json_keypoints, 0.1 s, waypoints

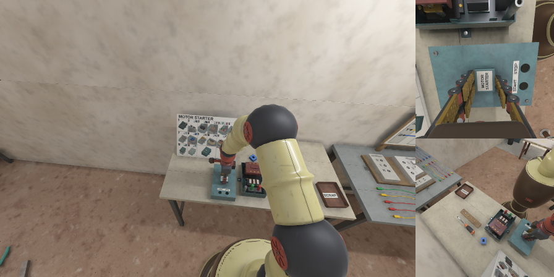R 528 56 83, 0 0 -100, -99 17 0, 39. Base. Camera 58 187 971, 66 -4 -75, -6 -100 0
{"arm": {"points": [528.6, 56.7, 203.3, 557.4, 51.4, 83.2, 498.9, 61.5, 83.4]}, "base": [0.0, 0.0, 0.000]}

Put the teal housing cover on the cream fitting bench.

{"arm": {"points": [528.2, 56.7, 195.8, 550.3, 52.7, 75.7, 505.4, 60.3, 75.8]}, "base": [0.3, 0.6, 0.000]}
